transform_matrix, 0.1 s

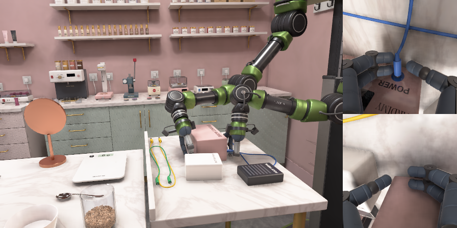R 693 -152 21, -8 30 -95, -32 -91 -26, 24, tips 0 -21 129, 12 20 131, -12 20 131. L 534 -121 15, 4 -34 -94, 40 87 -30, 18, tips 0 18 129, 12 -17 131, -12 -17 131. Base. Camera 1126 576 401, -43 -87 -24, -89 45 -3
right matrix: 0.943 -0.322 -0.078 0.693 -0.285 -0.909 0.304 -0.152 -0.169 -0.264 -0.950 0.021; gripper: 0.024; thumb: 0.000 -0.021 0.129; index: 0.012 0.020 0.131; middle: -0.012 0.020 0.131
left matrix: -0.915 0.401 0.038 0.534 0.365 0.865 -0.343 -0.121 -0.171 -0.300 -0.938 0.015; gripper: 0.018; thumb: 0.000 0.018 0.129; index: 0.012 -0.017 0.131; middle: -0.012 -0.017 0.131
base: 0.000 0.000 0.000

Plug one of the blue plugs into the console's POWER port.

right index: 0.012 0.021 0.131
left matrix: -0.917 0.396 0.043 0.533 0.358 0.867 -0.346 -0.121 -0.174 -0.302 -0.937 0.014; gripper: 0.019
